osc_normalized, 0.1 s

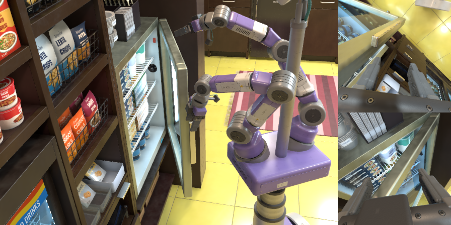R 408 296 825, 73 50 -46, 51 -85 -11, 94. L 116 376 511, 24 20 -95, -97 3 -24, 55. Camera -1139 789 1437, 81 -20 -55, -28 -96 -6

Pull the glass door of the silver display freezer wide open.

[-0.061, 0.129, -0.006, 0.013, -0.060, 0.003, -1.00, -0.011, 0.056, -0.039, -0.014, 0.002, 0.055, -0.26]
